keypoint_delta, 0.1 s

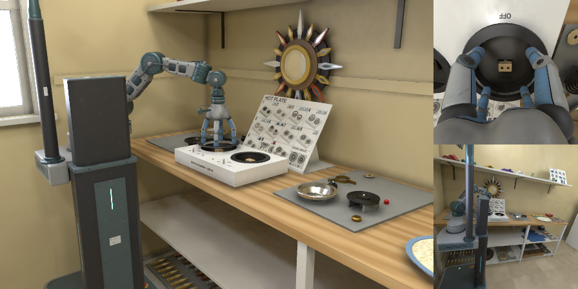R 2 404 1659, 0 100 0, 15 0 99, 115, tips 0 -69 165, 67 0 166, 0 66 166, -67 0 165. Base. Camera 505, 0 25 97, 100 2 0

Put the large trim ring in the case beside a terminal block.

R500504500493500455507500545t500444472i567500462m500568462r433500462
